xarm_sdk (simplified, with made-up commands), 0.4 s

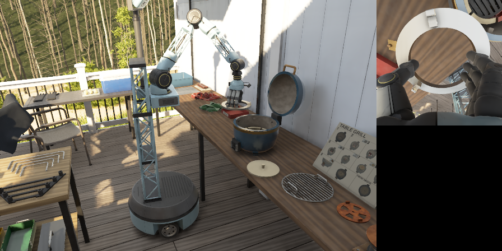R 599 -156 257, 0 0 -100, -69 -72 1, 109, tips 0 -62 175, 30 71 178, 0 71 178, -30 71 178. Base. Camera -114 -1984 894, 17 91 -38, 98 -20 -5
arm.set_servo_cartesian([599.4, -156.0, 257.3, 179.7, 0.0, -43.7])
arm.set_gripper_position(610)
arm.move_thumb(0.0, -62.0, 175.1)
arm.move_index(30.3, 71.4, 178.0)
arm.move_middle(0.0, 70.6, 177.9)
arm.move_ring(-30.3, 70.7, 178.0)
base.move(0.0, 0.0, 0.0)

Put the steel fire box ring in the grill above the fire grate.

arm.set_servo_cartesian([623.6, -275.4, 260.4, 179.6, -0.6, -61.0])
arm.set_gripper_position(821)
arm.move_thumb(0.0, -102.0, 163.8)
arm.move_index(30.3, 97.4, 170.2)
arm.move_middle(0.0, 70.3, 177.9)
arm.move_ring(-30.3, 110.3, 163.0)
base.move(0.1, 0.0, 0.0)
